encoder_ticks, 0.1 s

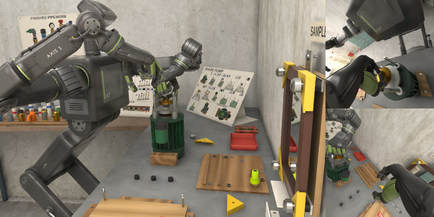R joints 118 85 -82 115 118 -74 6, 374 -283 344, 1 25 -97, 81 56 15, 43, tips 15 18 124, 24 75 125, 6 76 126, -10 40 66, -22 40 60. L joints 91 26 -75 102 128 -84 -67, 331 0 232, 3 -11 -99, 82 58 -4, 0, tips 25 -37 105, 18 -58 108, 7 -44 65, -10 -42 58, -22 -41 53. Torso joints 327. Base. Camera 724 -1033 487, -36 90 -25, 93 36 -5
3390,3010,1115,3362,3388,1205,2119,43,15,18,124,24,75,125,6,76,126,-10,40,66,-22,40,60,3085,2347,1198,3211,3507,1095,1281,0,25,-37,105,18,-58,108,7,-44,65,-10,-42,58,-22,-41,53,327,0,0,2048

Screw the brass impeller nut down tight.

3390,3010,1115,3362,3389,1205,2119,42,15,18,124,24,75,125,6,76,126,-10,40,66,-22,40,60,3086,2345,1199,3209,3509,1089,1280,0,25,-36,105,18,-59,108,7,-44,66,-11,-42,58,-21,-41,53,327,0,0,2048
